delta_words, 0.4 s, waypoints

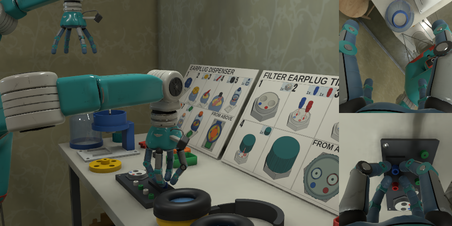R -13 300 811, 0 100 1, -95 0 31, 22, tips 0 -19 123, 17 0 123, 0 17 123, -17 0 123. L -321 14 1282, 0 100 0, 62 0 -79, 126, tips 0 73 123, 73 0 123, 0 -73 123, -73 0 123. Base. Camera 341, 0 18 98, 100 1 0

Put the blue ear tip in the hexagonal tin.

R down 6 open 1t500500500i500500500m500500500r500500500 L away 1 B499500500
